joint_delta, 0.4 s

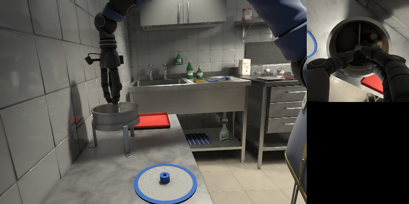R joints 148 2 -147 100 -29 50 -136, 756 9 1016, 0 0 -100, 78 -62 0, 15, tips 0 -19 176, 15 15 177, -15 21 178. Torso joints 487. Camera 345 583 1147, 39 -89 -22, -92 -39 -5

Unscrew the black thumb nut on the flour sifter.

R493514520500466496485499t500498500i500501500m500501501
